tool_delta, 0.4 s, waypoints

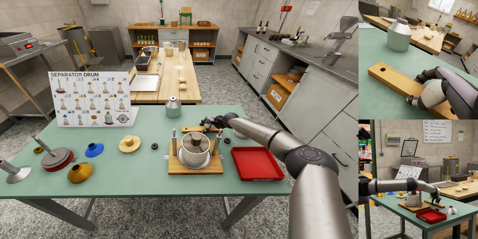R 130 539 527, -47 88 -1, -2 0 100, 30, tips 12 17 104, 20 59 105, 7 60 106, -8 36 46. Base. Camera 555, 0 67 75, 100 0 0

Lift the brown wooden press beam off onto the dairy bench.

R500500500500500500505t500497500i500503500m500503500r500500500 B500500500
